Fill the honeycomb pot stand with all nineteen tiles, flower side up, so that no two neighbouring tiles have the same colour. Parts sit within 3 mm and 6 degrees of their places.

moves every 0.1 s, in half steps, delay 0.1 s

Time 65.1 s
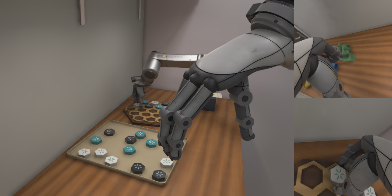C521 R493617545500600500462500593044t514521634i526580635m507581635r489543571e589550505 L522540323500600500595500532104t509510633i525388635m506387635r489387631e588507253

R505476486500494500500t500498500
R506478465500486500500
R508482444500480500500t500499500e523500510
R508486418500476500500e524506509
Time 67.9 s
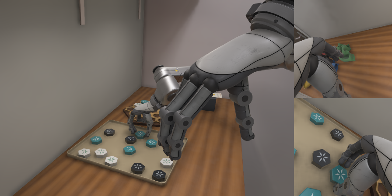C521 R498621470500600500413500549042t514521634i526580635m507580635r489543571e594558505 L522540323500600500595500532104t509510633i525388635m506387635r489387631e588507253

Rt501504500i500495500m500495500
Rt500499500i499500500m500498500
Rt500504499i499499500
Rt501508498i499498499m499498498r500500497
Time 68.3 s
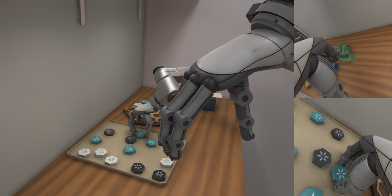C521 R498622470500600500413500549039t514522634i526577635m507577636r489543571e594558505 L522540323500600500595500532104t509510633i525388635m506387635r489387631e588507253

R502488499t501508499m499498499
R503478500t500507499i500496499m500496499r500500497
R505468504500504500500t500507499r500500497e496492501
R510464510500508500500t500507499r500500497e501490504
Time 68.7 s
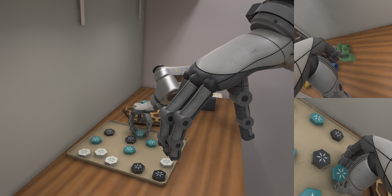C521 R498619470500600500413500549037t514524634i525577635m507577635r489543568e594556505 L522540323500600500595500532104t509510633i525388635m506387635r489387631e588507253

R522466526500514500500t500507499r500500497e511484512
R535472543500520500500e524478519
R547480559500522500500t500507499r500501498e538472527
R558488569500522500500e546470528
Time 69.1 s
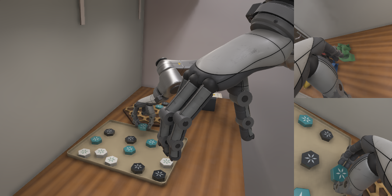C521 R503613477500600500419500559037t514524634i526577635m507577635r489544564e600551510 L522540323500600500595500531104t509510633i525388635m506387635r489387631e588507253

R561494577500522500500e553470527
R561496577500522500500t500507499r500501499e554472525
R561498577502522499500e551474521
R561498577502524499500e552476519
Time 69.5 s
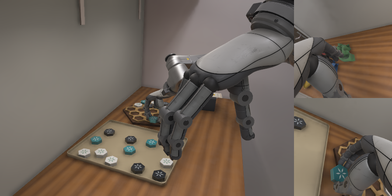C521 R515613493499600499430500571037t514524634i526577635m507577635r489545563e612545515 L523540323500600500595500531104t509510633i525388635m506387635r489387631e588507253

R561496577502524499500e552476516
R561498574502522499500e552480513
R561500574502522499500e553488510
R560502575500524500500
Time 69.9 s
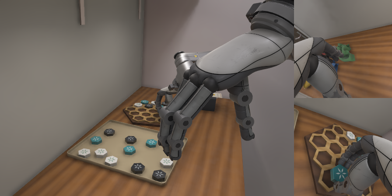C521 R526613507500600500440500580037t514524634i526577635m507577635r489545562e621541518 L522539323500600500595500531104t509510633i525388635m506387635r489387631e588507253

R556504571500524500500
R550506563502522499500
R538506547502520499500
R525506529502516499500
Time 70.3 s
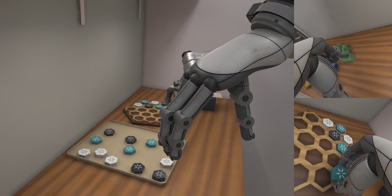C521 R537614522500600499455500589037t514524634i526577635m507577635r489545562e632539519 L523539323500600500595500531104t509510633i525388635m506387635r489387631e588507253

R514502512502510499500
Rt500507499
Rt500507499
R503498500t500507499
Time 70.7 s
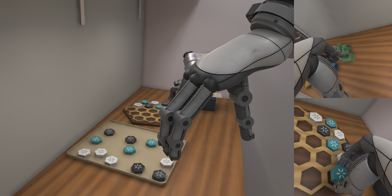C521 R540615526500600500462500592037t514524634i526577635m507577635r489545562e633539519 L522540323500600500595500532104t509510633i525388635m506387635r489387631e588507253

Rt500507499
R504506499t500508499
R503514498501502502500t500506499i500497500m500497499
R503516498t500502500i500499500m500499500
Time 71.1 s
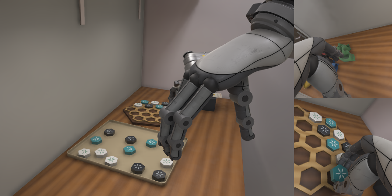C521 R541616526501600500462500592037t514524634i526577635m507577635r489545562e633540519 L522540323500600500595500532104t509510633i525388635m506387635r489387631e588507253

R502510499t500499500i500501500m500501500
R502506499
Rt500499500i500501500m500501500
Rt500499500i500501500m500502500
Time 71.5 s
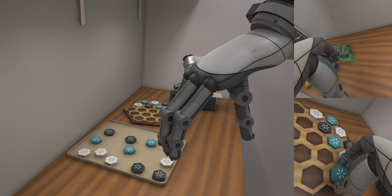C521 R540619526500600501463499593039t514522634i526578635m507578635r489545562e633541519 L522540323500600500595500532104t509510633i525388635m506387635r489387631e588507253

Rt500498500i500502500m500503500
R502494499i500501500m500503500
R502492499m500503500
hold
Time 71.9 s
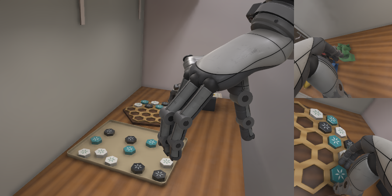C521 R540618526500600501463499593043t514521634i526580635m507581635r489545562e633541519 L522540323500600500595500532104t509510633i525388635m506387635r489387631e588507253

Rr500499503
Rm500499500
hold
R504496499i500501500r500500503
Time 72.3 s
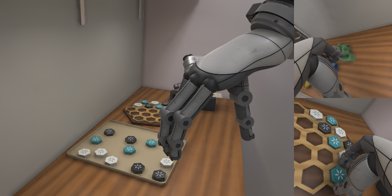C521 R540618526500600500463500593044t514521634i526580635m507581635r489544565e633541519 L522540323500600500595500531104t509510633i525388635m506387635r489387631e588507253

R504490499r500499504e502504499
R502486499i500502500m500501500r500499504
R501480494500496500500r500500503
R499478486500492500500r500500502
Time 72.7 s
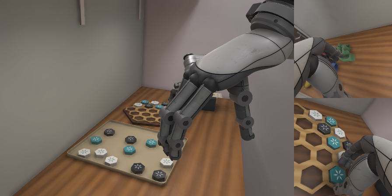C521 R540616526500600500462500593044t514521634i526581635m507581635r489543569e633540519 L523539323500600500595500532104t509510633i525388635m506387635r489387631e588507253

R495478466500488500500
R491482444500482500500r500500501
R487488420500480500500
R482492400500478500500e468510497
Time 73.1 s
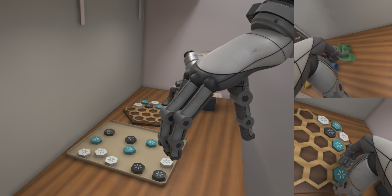C521 R539613517500600501453499588045t514521634i526582635m507582635r489544571e631538519 L522540323500600500595500532104t509510633i525388635m506387635r489387631e588507253

R479494393498478501500e457518493
R479496393497478500500e450520490
R479498393497480500500e446522488
R481498392500480500500e442526486
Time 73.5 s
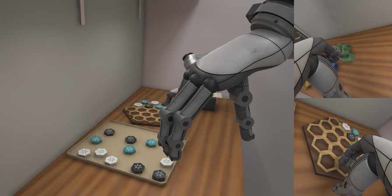C521 R534612496500600500440500580045t514521634i526582635m507582635r489544571e622542518 L522540323500600500595500532104t509510633i525388635m506387635r489387631e588507253

R481496392500478500500e441532482
R481496392497478500500e440538477
R478496391497478500500e435542471
R479498393498478501500e436548466
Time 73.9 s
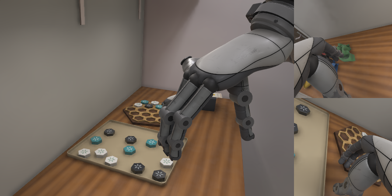C521 R530612476500600501430500571045t514521634i526582635m507582635r489544571e613547515 L522540323500600500595500532104t509510633i525388635m506387635r489387631e588507253

R479498393498478501500e435550461
R481498392498478501500e436552456
R481496392500478500500e433550451
R479496393500478500500e433550445
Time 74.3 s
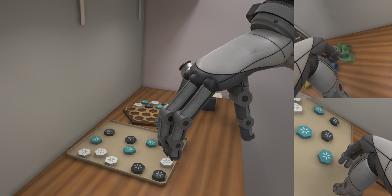C521 R524612451500600501418499558045t514521634i526582635m507582635r489544571e596559505 L522539323500600500595500532104t509510633i525388635m506387635r489387631e588507253

R479498393497480500500e432542444
R481498392497480500500e423520445
R481500392500478500500e423512441
R480502394500478500500e423504441
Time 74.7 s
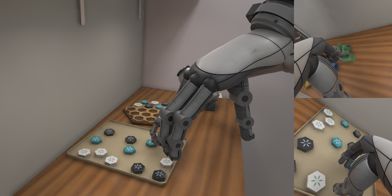C521 R519612429500600500411500545045t514521634i526582635m507582635r489544571e581565493 L522540323500600500595500532104t509510633i525388635m506387635r489387631e588507253

R480504404498478501500e436504446
R485508421498480501500e457512453
R492508443498482501500e476516465
R497508462497484500500
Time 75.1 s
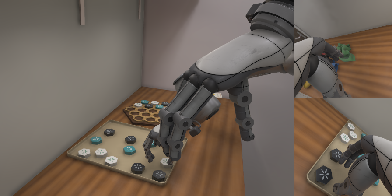C521 R515614410500600501405500531045t514521634i526582635m507582635r489544571e571567483 L522540323500600500595500532104t509510633i525388635m506387635r489387631e587507253

R500504483
R501500494500496500500
hold
hold
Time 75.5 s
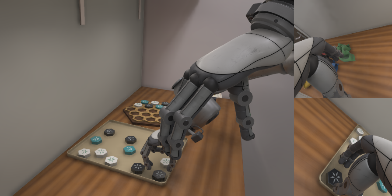C521 R514615407500600500403500525045t514521634i526582635m507582635r489544571e570567483 L522539323500600500595500531104t509510633i525388635m506387635r489387631e587507253

R498510501
R496520505
R498520504
R500512500
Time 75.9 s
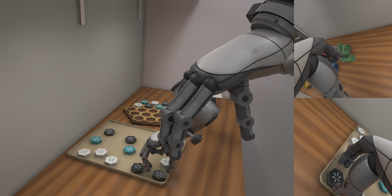C521 R513618407500600500403500525045t514521634i526582635m507582635r489544571e571568483 L522540323500600500595500532104t509510633i525388635m506387635r489387631e587507253

R499506498
R496502501
R490500503
R484500505
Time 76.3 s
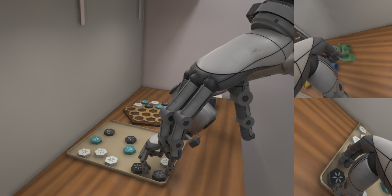C521 R512619407500600500403500525046t513519634i526582635m507582635r489544571e571568483 L523539323500600500595500532104t509510633i525388635m506387635r489387631e587507253

R486498505
R494494502t500501499
R502488499
R505480496
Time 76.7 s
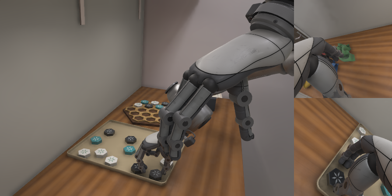C521 R510619408500600500403500525045t514520634i526582635m507582635r489544571e570567483 L522540323500600500595500532104t509510633i525388635m506387635r489387631e587507253

R509476496
R511478494
R509488496
hold
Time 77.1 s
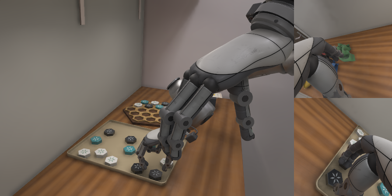C521 R511615408500600500403500525045t514521634i526582635m507582635r489544571e569566483 L522540323500600500595500532104t509510633i525388635m506387635r489387631e588507253

R503498498
hold
Rt500499500m499501500
R503498498498496501500e506506501
R502498499498490501500
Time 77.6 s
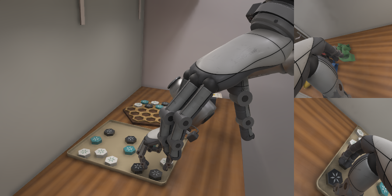C521 R511615407500600500403500524046t514520634i526582635m507582635r489544571e570566483 L522540323500600500595500532104t509510633i525388635m506387635r489387631e587507253

R503498500500488500500
R503496500500486500500
R502498499500486500500
R502498499500488500500
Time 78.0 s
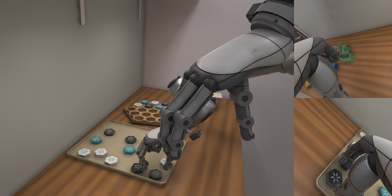C521 R511615407500600500401500515046t514520634i526582635m506582635r489544571e571564485 L522540323500600500595500531104t509510633i525388635m506387635r489387631e587507253

hold
hold
hold
R503512498500494500500
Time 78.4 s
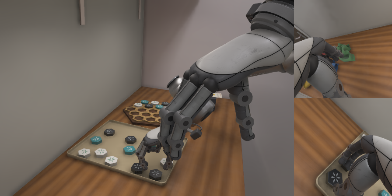C521 R511615407500600500401500512046t514520634i526582635m506582635r489544571e571564486 L522540323500600500595500532104t509510633i525388635m506387635r489387631e588507253

R504524499500492500500
R504528499501494502500
R503522500t500501500i500499500m500499500
R503514498500498500500t501504500i500495500m500495500
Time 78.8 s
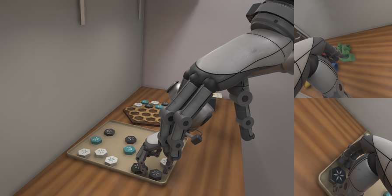C521 R511621408500600500400500508046t514520634i526582635m506582635r489544571e572565486 L522540323500600500595500532104t509510633i525388635m506387635r489387631e588507253

R503506498
Ri500495500m500496500
Rt500498500i499500500m500496500
Ri500501500m500496500
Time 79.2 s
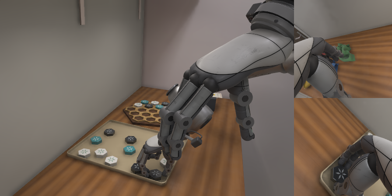C521 R511622407500600500400500507039t514522634i526578636m506576635r489544571e573565486 L522540323500600500595500532104t509510633i525388635m506387635r489387631e588507253

Rm500495500
R502496499t500502500i500498500m501500500
R502488499t500508499i499496499m500499499r500500498
R503478500t501508499i499496499r500500497
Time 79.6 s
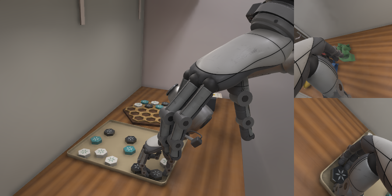C521 R511621407500600500400500507039t514521634i525577635m507575635r489544571e572565486 L522540323500600500595500532104t509510633i525388635m506387635r489387631e588507253

R504468505500504500500t500507500i500496500m500496499r500500497e497494502
R504464512500508500500t500506500i500496500r500500497
R506468531500514500500t500506499r500500497
R508474554500518500500t500507499r500500497
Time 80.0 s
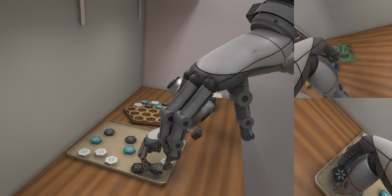C521 R512615411500600500401500513037t514522634i526576636m507574635r489544566e573562488 L522540323500600500595500531104t509510633i525388635m506387635r489387631e588507253

R512482579500522500500t500507499r500501497
R514488598501522502500e544462555
R515492606501522502500e552458556
R517496608500522500500t500507499r500501498e553454553
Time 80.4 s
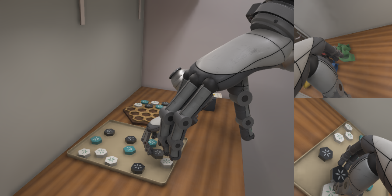C521 R514613430499600500404500528037t514522634i526576636m507575635r489545564e582554499 L522540323500600500595500531104t509510633i525388635m506387635r489387631e588507253

R514498608500522500500
R515498606502522499500
R514496605502522499500
R515498606502522499500
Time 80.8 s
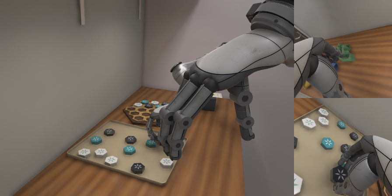C521 R517613452500600500410500543037t514522634i526576636m507575635r489546562e592541509 L522540323500600500595500531104t509510633i525388635m506387635r489387631e588507253

R514498608503522500500e542444529
R514498608501522502500e541446524
R515498606500522500500e539446521
R515496606500522500500e531444514
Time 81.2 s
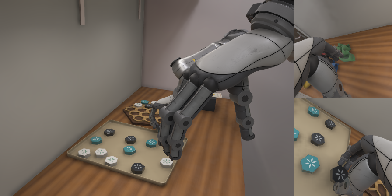C521 R520613474500600500418500557037t514522634i526576636m507575635r489546562e601528515 L523540323500600500595500531104t509510633i525388635m506387635r489387631e588507253

R515496606503524500500e523442510 Le498500501
R515498606503524500500e519446506 Le498500501
R515498606500522500500e518452504
R515498606500522500500
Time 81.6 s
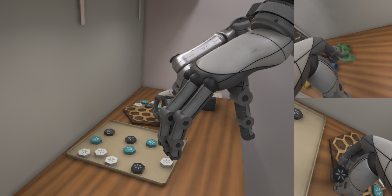C521 R522613497500600499428500569037t514522634i526576636m507575635r489546562e606516516 L522540323500600500595500531104t509510633i525388635m506387635r489387631e588507253

R517496608503522500500
R517498605503522500500
R515502596503522500500
R513504580500522500500
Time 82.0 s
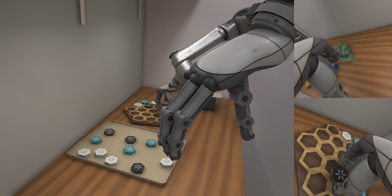C521 R525613519500600500440500580037t514522634i526576636m507575635r489546562e608509516 L522540323500600500595500532104t509510633i525388635m506387635r489387631e588507253

R511506557500520500500
R508504537503516500500
R505500516503510500500
hold
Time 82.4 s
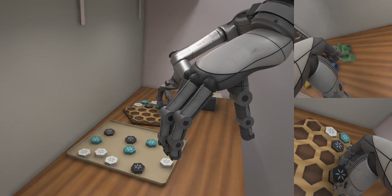C521 R526615528500600500449500586037t514522634i526576636m507575635r489546562e609512517 L522540323500600500595500532104t509510633i525388635m506387635r489387631e588507253

hold
hold
R503506500498502501500
R504514502497506502500t500506499i500498499m500498499
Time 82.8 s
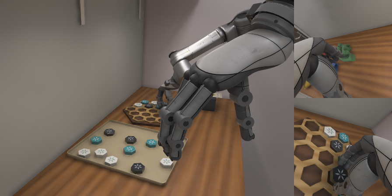C521 R526615528500600500450500587037t514522634i526576636m507575635r489546562e609513517 L522540323500600500595500532104t509510633i525388635m506387635r489387631e588507253

R504516502t500502500i500499500m500499500
R502510499500502503500t500499500i500501500m500501500
R503506498
Rt500499500i500501500m500501500
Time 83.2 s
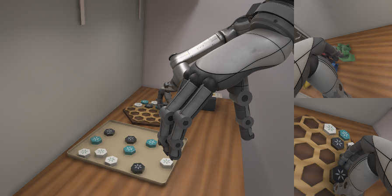C521 R526619528499600499452500588039t514521634i526577636m507575635r489546562e610516517 L522540323500600500595500531104t509510633i525388635m506387635r489387631e588507253

Rt500499500i500501500m500502500
Rt500498500i500503500m500503500
R503494500t500499500m500503500
R503492500m500504500
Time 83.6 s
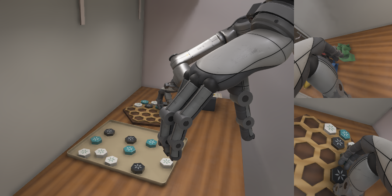C521 R526619528499600499452500588043t513519634i526580636m507577635r489546562e610516518 L522540323500600500595500532104t509510633i525388635m506387635r489387631e588507253

Rt500501500
R503496498
Rm500502501
Rm500501501
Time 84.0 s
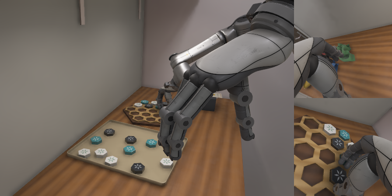C521 R526618528499600499452500588044t514520634i526581636m507579635r489546562e610516517 L522540323500600500595500532104t509510633i525388635m506387635r489387631e588507253

hold
R503490500e503502500
R503484498t500499500e503496500
R504478495500496500500
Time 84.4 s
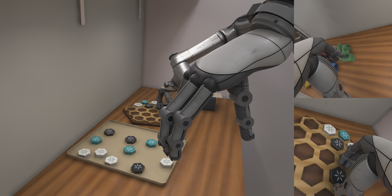C521 R526617528499600499452500588044t514520634i526581636m507579636r489546562e610515517 L522540323500600500595500532104t509510633i525388635m506387635r489387631e588507253

R503476488500492500500i500501500m500502500r500499502
R502480466500482500500r500499505
R499482443500472500500t500501500r500499506
R500486424500466500500r500499506
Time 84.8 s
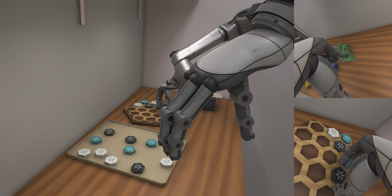C521 R526613521499600499442500581046t513519634i526581636m507581636r489544567e609509517 L522540323500600500595500532104t509510633i525388635m506387635r489387631e588507253

R500490414500462500500r500499504
R500494410500460500500
R501496409500460500500r500500501
R501496409500462500500r500500501
